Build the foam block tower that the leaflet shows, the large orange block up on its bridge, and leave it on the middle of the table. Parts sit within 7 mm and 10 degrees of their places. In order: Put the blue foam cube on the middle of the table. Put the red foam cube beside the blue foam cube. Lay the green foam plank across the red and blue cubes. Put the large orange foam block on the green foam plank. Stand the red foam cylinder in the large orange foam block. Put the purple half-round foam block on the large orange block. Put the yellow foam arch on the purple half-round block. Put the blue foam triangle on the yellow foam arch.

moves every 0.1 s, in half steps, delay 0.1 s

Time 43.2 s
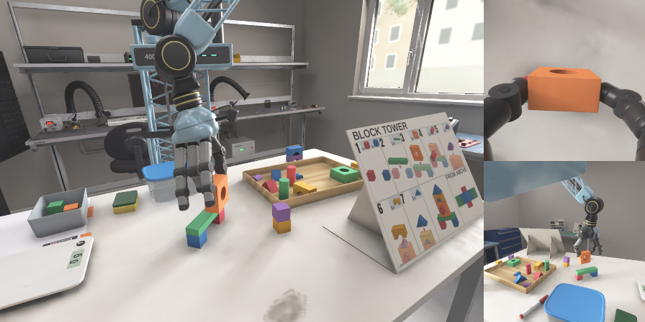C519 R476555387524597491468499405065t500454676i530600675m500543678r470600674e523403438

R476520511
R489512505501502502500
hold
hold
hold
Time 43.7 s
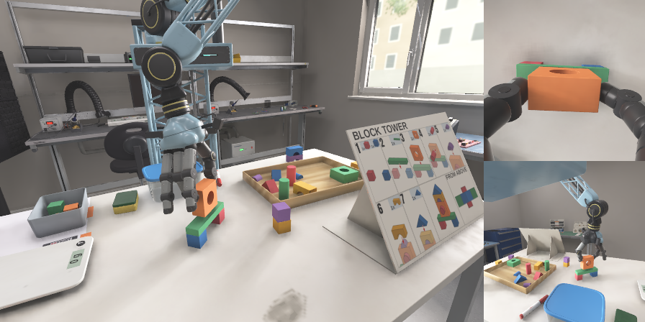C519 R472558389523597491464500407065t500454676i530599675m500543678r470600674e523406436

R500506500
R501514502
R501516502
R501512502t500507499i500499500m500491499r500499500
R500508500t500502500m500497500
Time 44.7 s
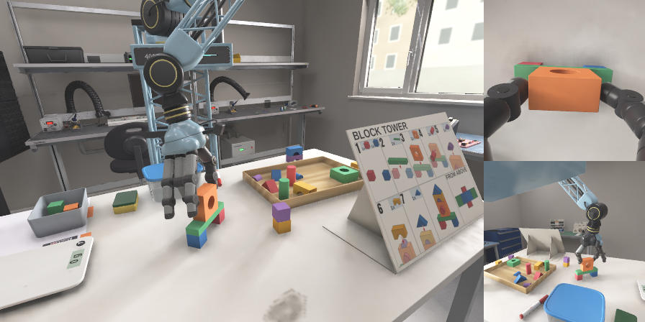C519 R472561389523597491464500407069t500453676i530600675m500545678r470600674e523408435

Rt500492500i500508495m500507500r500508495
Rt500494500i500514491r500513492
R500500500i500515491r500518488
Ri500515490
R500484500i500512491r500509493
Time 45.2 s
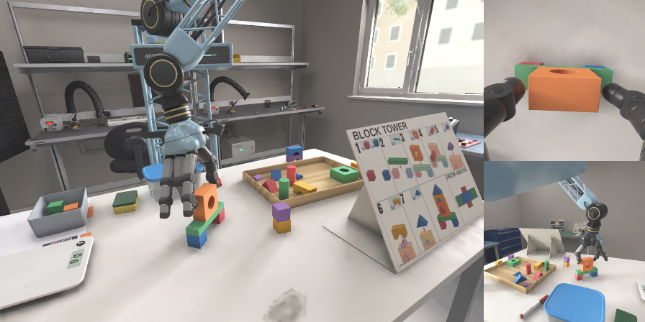C519 R472561389523597491464500407082t500447676i530616664m500551678r470617663e523408435

R500456500i500508493r500506495
R510442512502492499500t500504500i500505495m500496500r500506495e499448523
R530450531507480496500t500507500i500503497m500493500e505454530
R553472549510472491500t500510500m500490500e508470527
R564488560511468488500t500512500m500489500e509480524
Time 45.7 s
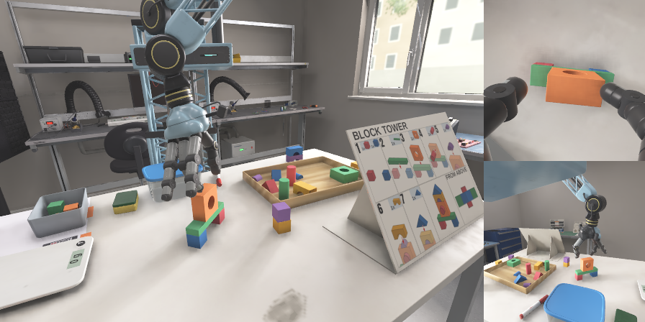C519 R476552393526597495472503404073t500450676i530624657m500547678r470623658e523400439

R568498567510466486500t500512500m500488500e511490522
R571502568510464486500t500501500m500498500e513494523
R573502568510466484500t500504499i500497503m500493499r500499500e513494521
R573502570509466483500t500502500i500501500m500498500r500502498e512496519
R571500568509468481500t500505500m500496500r500502498e509498516
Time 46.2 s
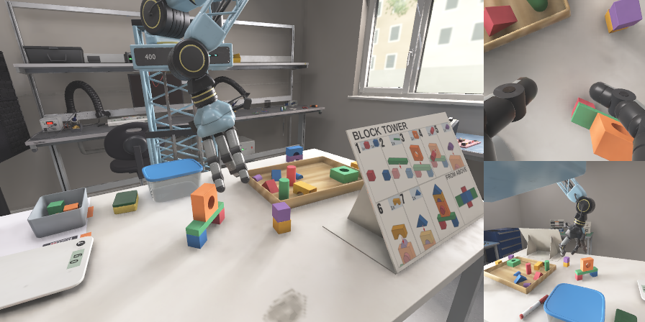C519 R496551412537592513505512401051t500461676i530624658m500535678r470620661e527396447

R572500570508466479500t500501500i500501499m500501500e511502515
R573500568506468479500t500503499i500499501m500495499r500503497e508502514
R573502568506468477500t500501500i500500499m500499500e510502514
R573502568506470477500i500501499m500499500e510506514
R572504570505470475500t500504499i500499500m500495499r500502498e512512511
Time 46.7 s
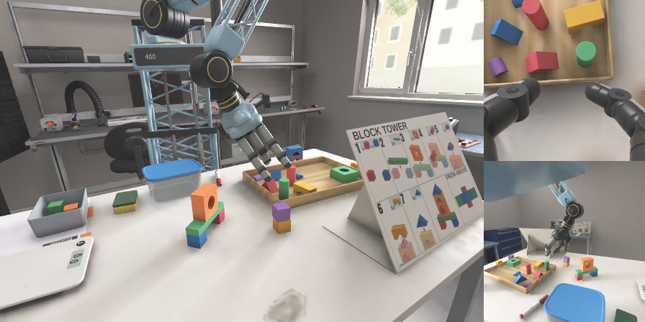C519 R513551428545585528532513406045t500464675i530622659m500532677r470620661e530396451

R571510568504472474500t500499500i500503497m500501500r500504496e513518509
R568518567504472474500t500502500i500503497m500496500r500504496e514530504
R565526562503474474500t500500501i500503497m500502501e515540502
R559534557503476474500i500503497m500502501e515546495
R548536546502480479500i500503497e512550492
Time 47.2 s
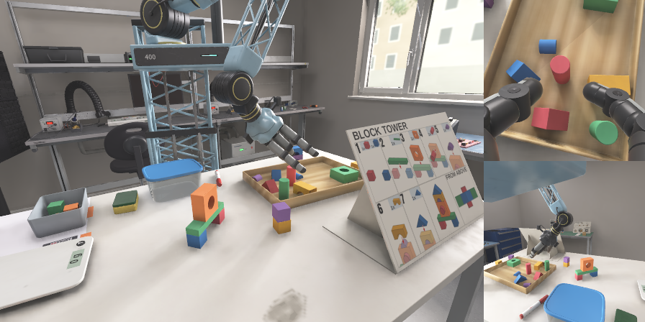C519 R530555444554573542556506417042t500465676i530619662m500530678r470619662e533401454

R535534531501486483500i500503497e510546493
R520524519500492487500i500503497e506532494
R507514510i500503497e503518495
Re498504494
Ri500505496
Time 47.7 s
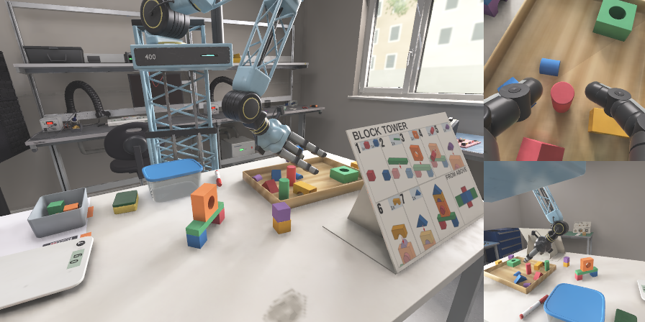C519 R537561451557567548564500423044t500465676i530615665m500532678r470619662e536411452

Ri500506495
R500504500
R503524503i500505496
R506546506i500505496
R507554508i500505496e510550497
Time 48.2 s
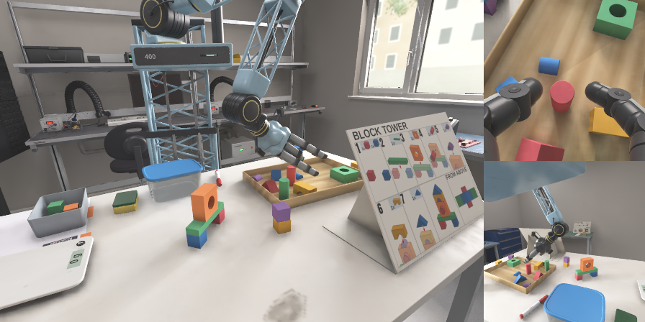C519 R538564451557567548564500423044t500465676i530620661m500532678r470619662e536412452

R506544506t500502500i500503497m500498500r500506495e508542500
R504528505t500505500m500495500e507528504
R502512501t500505500i500502498m500495500e502512499
R500504500t500505500m500495500
R500500500t500505500m500495500
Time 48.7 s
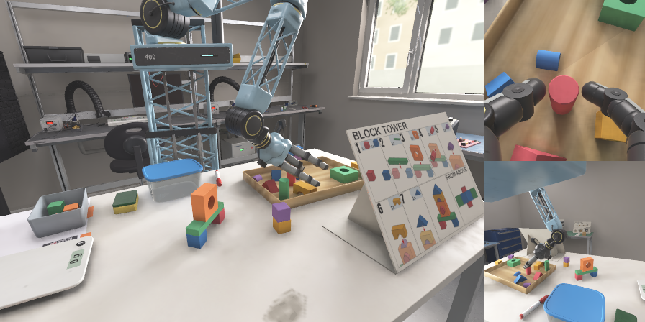C519 R539572452557567548564500423036t500469676i530624657m500528678r470624658e537421451

Rt500502500m500499500
Rt500503499i500498501m500495498r500499501
Rt500506498i500493506m500490497r500496504
Rt500508497i500493506m500488496r500491507
Ri500492506r500491507
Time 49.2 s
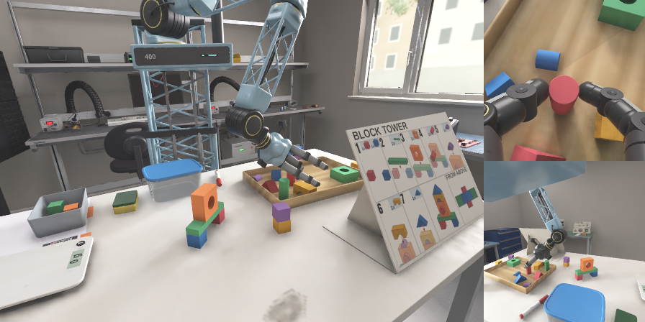C519 R539572452557567547564500423028t500473675i530621660m500524677r470622659e537421451

R499486498t500507498i500492506m500490497r500492506
R497460497i500492506r500492506
R495436491500502506500i500492505r500492505e495434518
R490424482503504516500i500492505r500492505e497416532
R487426471504506528500i500492505r500492505e499416544
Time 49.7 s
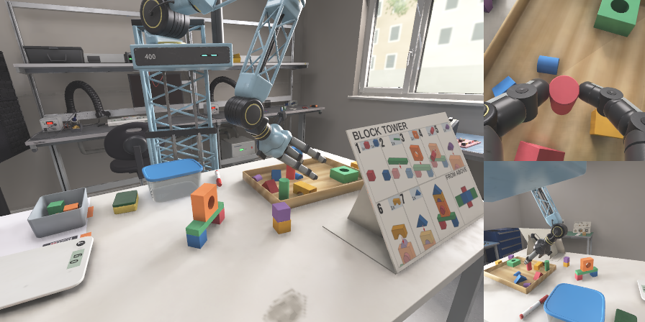C519 R538563451556568547563502422027t500473675i530608669m500524677r470608669e536414452

R483436459505508536500i500492505r500492505
R478452448503510539500i500492504
R476464441502512539500
R472476435502514541500e507480531
R471486433500514542500i500497501e513498529
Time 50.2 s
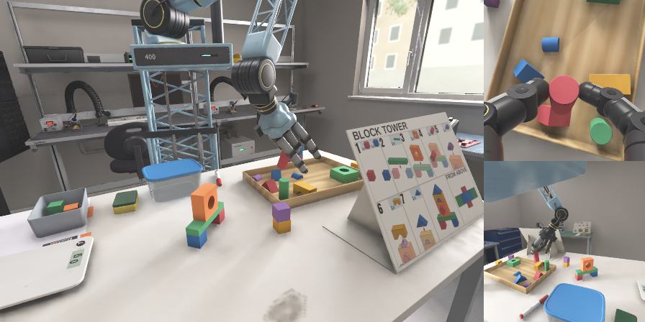C519 R532550438535582545550524417027t500473675i530597675m500524677r470600675e536396463

R471494433498514540500e516512526
R471496433498512540500e517522522
R471498432498514540500e518530519
R471500432495514539500e520538517
R471502432495514539500e522544516
